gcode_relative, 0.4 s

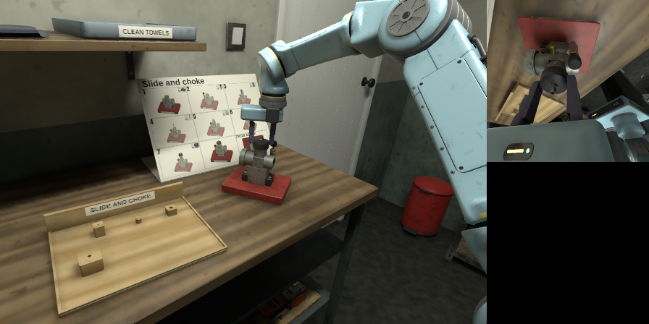R 645 -181 150, 0 -1 -100, -68 -73 0, 40. Base. Camera 126 350 420, 69 -59 -42, -63 -77 6

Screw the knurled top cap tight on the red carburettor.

G91 G1 X-2.6 Y3.0 Z0.0 A-0.1 B0.0 C-10.7 S30.9
